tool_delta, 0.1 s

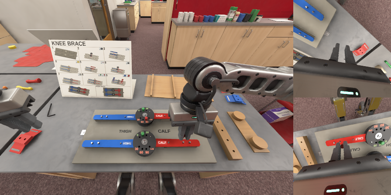R 123 320 128, 2 97 -24, -100 1 -5, 11. L -350 276 139, 0 100 0, -92 0 -39, 18. Base. Head 0 47. Camera 427, 0 73 68, 100 0 0

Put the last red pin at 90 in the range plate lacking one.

R506559501506501476489 L500500500500500500500 B500500500
